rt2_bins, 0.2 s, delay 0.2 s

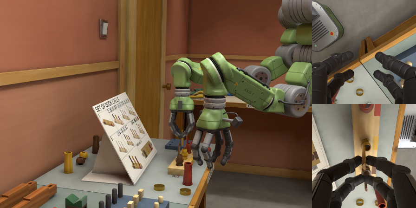R 490 24 951, -3 7 -100, -100 -2 3, 2, tips 19 -9 145, 18 9 145, -18 5 145, -18 -6 145. L 321 440 982, 0 0 -100, 57 82 0, 36, tips 18 26 146, 18 -26 147, -18 -26 147, -18 26 147. Base. Camera 204 1490 1301, 26 -95 -15, -96 -26 3

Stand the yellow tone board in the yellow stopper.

0 126 129 125 124 126 118 255 128 128 128 128 128 128 128 128 128 128 128 128 128 128 128 128 128 128 183 128 128 128 128 128 128 128 128 128 128 128 128 128 128 128
